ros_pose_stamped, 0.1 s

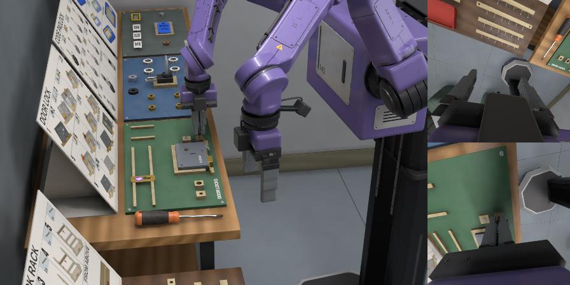R 422 -187 40, 0 0 -100, -99 14 0, 8. L 447 380 243, 0 0 -100, 0 -100 0, 94. Base. Camera 818 1435 993, -22 -83 -51, -96 27 -1
right_pose: {position: {x: 0.4220, y: -0.1867, z: 0.0401}, orientation: {x: 0.657, y: -0.754, z: 0.000, w: 0.000}}
right_gripper: {position: 0.0078}
left_pose: {position: {x: 0.4467, y: 0.3805, z: 0.2429}, orientation: {x: -1.000, y: 0.000, z: 0.000, w: 0.000}}
left_gripper: {position: 0.0940}
base: {forward: 0.0000, left: 0.0000, turn_left: 0.000}

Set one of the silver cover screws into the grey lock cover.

right_pose: {position: {x: 0.4245, y: -0.1674, z: 0.0682}, orientation: {x: 0.759, y: -0.651, z: 0.000, w: 0.000}}
right_gripper: {position: 0.0000}
left_pose: {position: {x: 0.4464, y: 0.3807, z: 0.2431}, orientation: {x: -1.000, y: 0.000, z: 0.000, w: 0.000}}
